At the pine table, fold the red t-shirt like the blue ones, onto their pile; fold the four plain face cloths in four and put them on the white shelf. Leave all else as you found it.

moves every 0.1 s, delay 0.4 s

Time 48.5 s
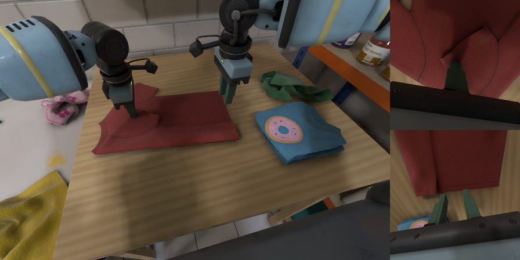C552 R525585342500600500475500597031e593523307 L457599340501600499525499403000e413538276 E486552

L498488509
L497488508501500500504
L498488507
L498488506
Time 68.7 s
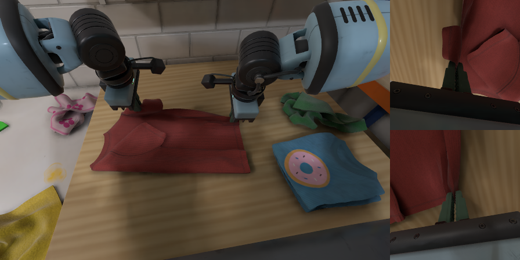C552 R532596333500596526499474596006e603524297 L463587335500596529501529404003e401531276 E491552

R501501496509500500500 L500505482509500500500
R501501496508500500500 L500506483509500500500
R500502496507500500500 L500507484508500500500
R500502496507500500500 L500508486507500500500
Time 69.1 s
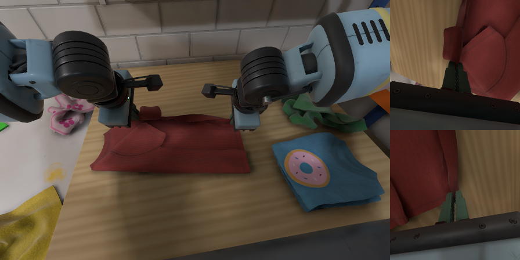C552 R531596331500592540499460592005e604523296 L463587326499590543501543410003e394530272 E491552

R500502496506500500500e498499501 L500509488506500500500
R500503497504500501500 L501511490505501500500
R500503498503500500500 L500512492503500500500e499504500
R500504498 L500512494502500500500
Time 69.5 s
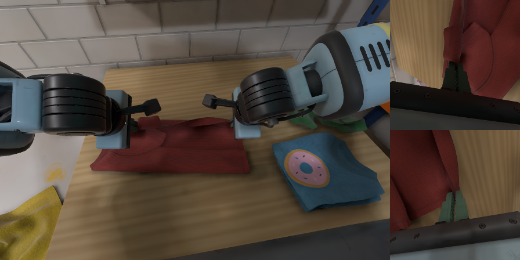C552 R532596329500586551499449586005e604523296 L463589319499584555501555416003e390532269 E491552

R500502499501500500500 L500507497
hold
L500500500
hold
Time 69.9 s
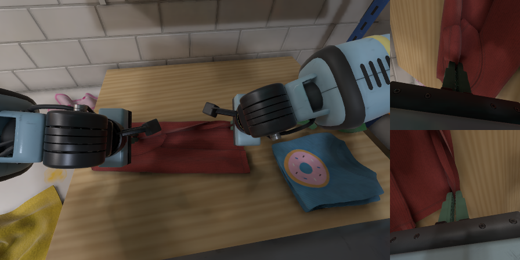C552 R532598328499583556499444583005e604524297 L463594315499580560501560420003e389535269 E491552

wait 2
R500500496 L500499496
R500500491 L500499492499500500510
R500499490499500500500 L500499492495500500505
R500499491497500500504 L500499494492500500500
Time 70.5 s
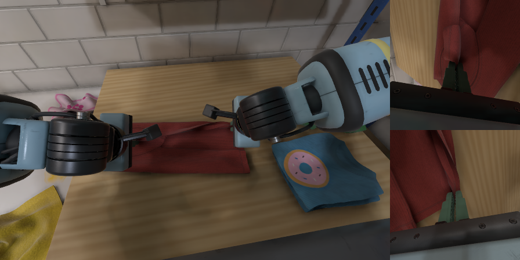C552 R532598328499582557499443582005e604524297 L463596314500580560501560420003e389536269 E491552

R500499494494500500500 L500499496490500500505
R500499495491500500510 L500499497489500500513
R500498495490500500500 L500499496488500500500
R500498495489500500506 L500500496488499500503
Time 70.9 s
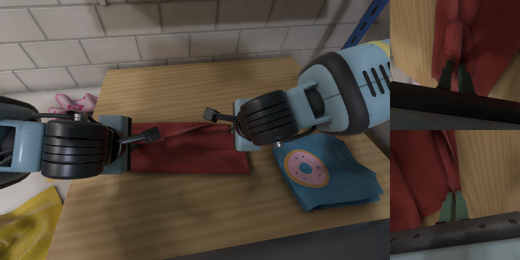C552 R532598325499583556499444583005e604524297 L463596312500582558501558418007e389535269 E491552

R500499494488500499500 L500501495487499500500
R500500493487500499500 L500502493486500500500
R500501493486500500500 L500503491486500500500
R500502492486500500503e501498499 L500504490485500500503
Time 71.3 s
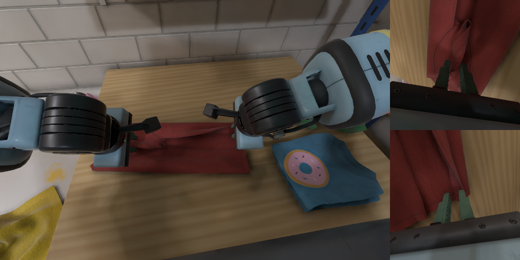C552 R532598322499589546499454589017e605523296 L463595310500590544500544410020e389533269 E491552

R500503490486500500500 L500504489487500500500e503500503
R500502489487500500500 L500503487489500500500e502498502
R500501488490500500500 L500501485493500500500
R501501486493500500500 L500502482495500500500
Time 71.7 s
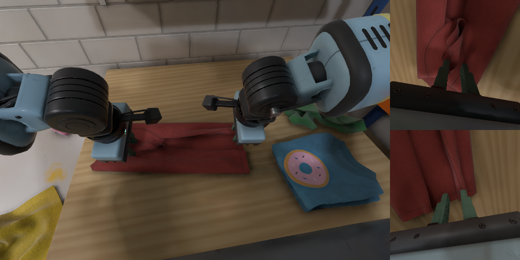C552 R532598319500596528499472596023e605523296 L464596307500597524501524403023e391533270 E491552

R501500483495500500500 L500501480496500500500
R500501482496500499500 L500500480496500500500
R500501484496500499500 L500500483497500500500
R500500487496500500503 L500500486497500500503
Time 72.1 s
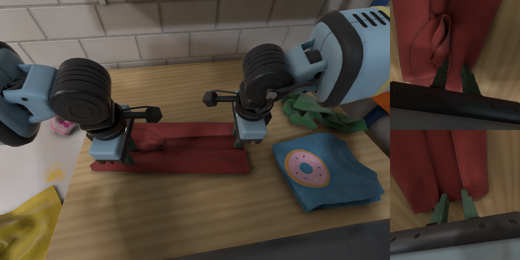C552 R532598314500600510499490600026e605523296 L464597301500600508501508400026e392532270 E491552

R501498491497500500500 L500499490497500500500
R500497494498500500504 L501497494498500500503
R500493496 L500494497
R500490498 L500490498500500500503
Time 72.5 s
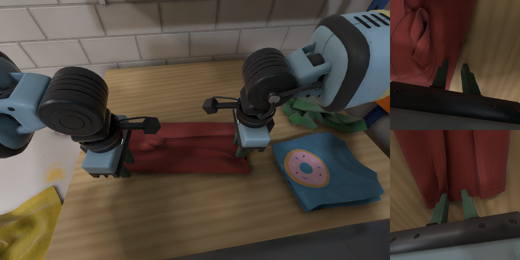C552 R532598307500600503499497600026e605523296 L464597293500600503501503400026e390533269 E491552

R500488499 L500488498
R500488499 L500487499
R500493500 L500492499
R500498500500500500503
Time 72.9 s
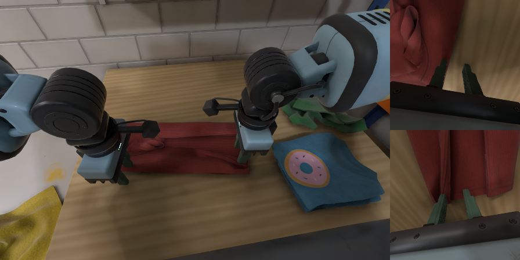C552 R532596304500600500499500600033e606523295 L464595290500600500501500400032e390532269 E491552

hold
hold
hold
hold
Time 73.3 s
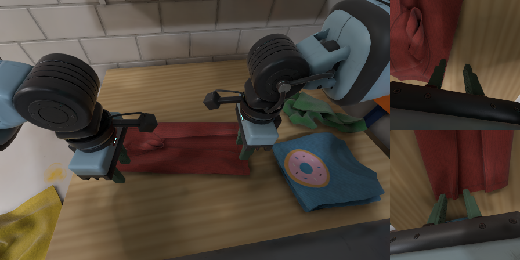C552 R532592304500600500499500600033e607521295 L464591289500600500501500400035e390530268 E491552

R496500504500500500506 L502500509500500500494e505496503
R492500508500500500514 L504500518500500500486
R490502509 L505500523
R490503509500500500509 L504500524500500500491
R490503509 L504500526
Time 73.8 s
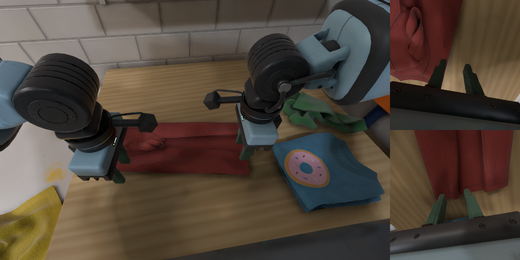C552 R532592304500600500499500600041e607521295 L464591289500600500501500400034e390530268 E491552

R491504509500500500510 L504500527500500500488
R492505508 L504500529
R493506506500500500507 L503500530
R496507503 L501502531e513500508
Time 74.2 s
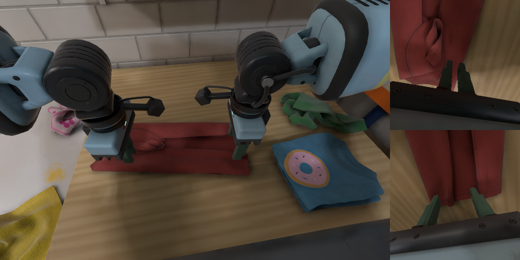C552 R527593308500600500499500600059e603522297 L466591300500600500501500400012e394530271 E491552

R498507501e498500501 L500505530
R499508501 L500508527
R500509501 L500511521
R501510500 L500514512
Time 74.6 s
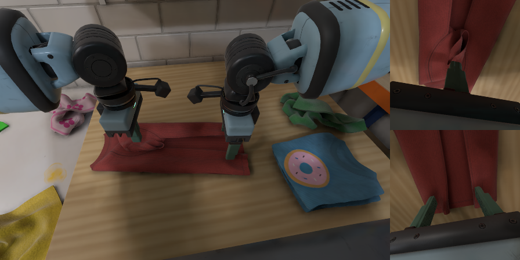C552 R524595311500600499499501600076e598523299 L467591312500600499501499400000e399532275 E491552

R500509500 L500515503
R500506500 L500510494
R500502500 L499504489
L500501487
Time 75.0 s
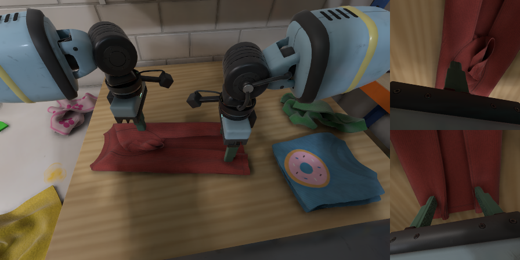C552 R524598311500600500499500600076e597524300 L467594322500600499500499400000e404533279 E491552

L500500485
L500500484
L500500483e492497495
L501500481e494496496
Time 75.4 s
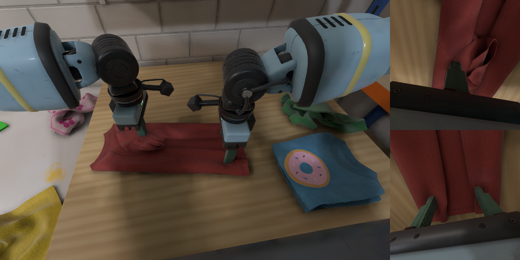C552 R524601311500600500499500600076e597525300 L467598320500600500501500400000e403536279 E491552

L501500481e494497496
L500500481e492499495
L500500482e495497496
L501500483e496498497
